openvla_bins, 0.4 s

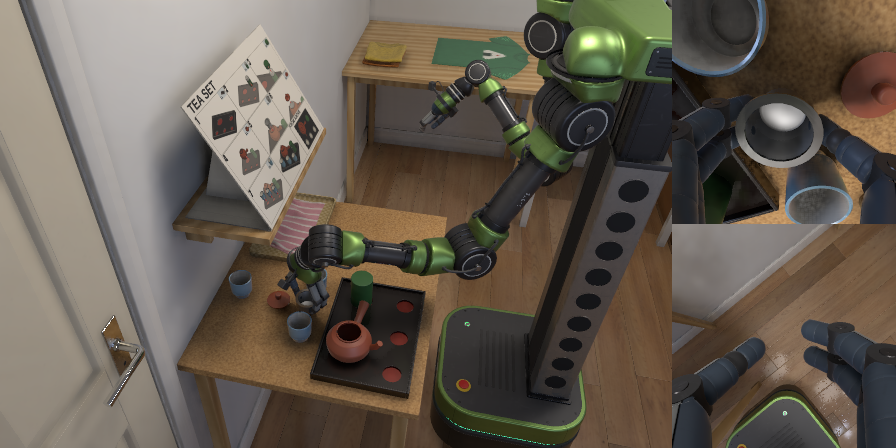R 301 -324 1835, -33 43 84, 74 -43 51, 28, tips 0 -23 146, 12 22 146, -12 22 147. L -73 188 1385, 1 77 64, -73 -43 53, 40, tips 0 28 145, 12 -29 147, -12 -29 146. Base. Camera 1070, 0 -77 -64

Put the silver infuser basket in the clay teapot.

128 128 128 128 128 128 57 128 128 128 128 128 128 128 128 128 157 118 73 128 128 128 51 128 128 128 128 128 128 128 128 128 128 128 128
